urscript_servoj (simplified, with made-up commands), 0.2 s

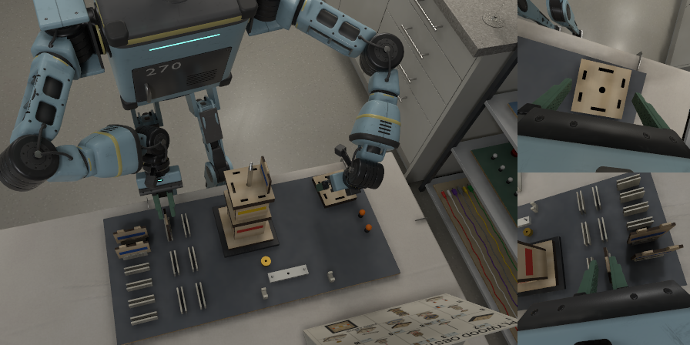R joints 110 29 -130 135 28 -84 -50, 383 -149 116, 57 -5 -82, -11 -99 -1, 22. L joints 100 48 -109 81 -82 83 -153, 434 356 65, -42 4 -91, 7 100 1, 110. Torso joints 448. Base. Camera 984 -207 1250, -47 25 -84, 38 92 7
right: servoj([1.9192, 0.5023, -2.2665, 2.3544, 0.4874, -1.4615, -0.8793])
right: rq_move(205)
left: servoj([1.7389, 0.8357, -1.9077, 1.4110, -1.4229, 1.4509, -2.6624])
left: rq_move(0)
set_torso([0.448])
set_base([0.000, 0.000, 0.0000])

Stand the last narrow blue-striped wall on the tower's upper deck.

right: servoj([1.9167, 0.4987, -2.2668, 2.3515, 0.4860, -1.4617, -0.8776])
set_base([0.000, 0.000, -0.0001])
